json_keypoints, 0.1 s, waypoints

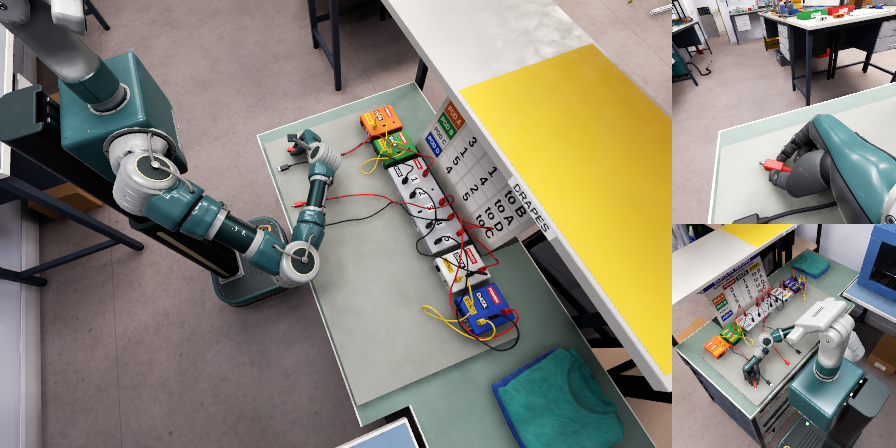R 376 68 846, -56 37 -74, 55 83 0, 3, tips 17 32 126, 16 57 126, 6 44 75, -10 40 66, -21 39 60. Base. Camera 324 -592 1723, 9 37 -92, 93 -35 -5
{"arm": {"points": [442.6, 23.1, 935.1, 369.3, 57.7, 845.8, 382.2, 77.3, 845.9], "thumb": [16.7, 32.0, 125.6], "index": [15.7, 57.3, 126.3], "middle": [6.3, 43.5, 74.8], "ring": [-10.0, 40.2, 66.4], "little": [-20.9, 39.0, 60.0]}, "base": [0.0, 0.0, 0.000]}

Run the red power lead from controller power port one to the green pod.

{"arm": {"points": [439.5, 22.9, 931.6, 367.7, 58.9, 841.8, 378.7, 75.5, 841.9], "thumb": [16.4, 48.0, 119.2], "index": [18.6, 42.7, 119.8], "middle": [6.3, 43.6, 71.2], "ring": [-10.0, 40.2, 63.9], "little": [-20.9, 39.0, 57.5]}, "base": [0.0, -0.6, 0.000]}
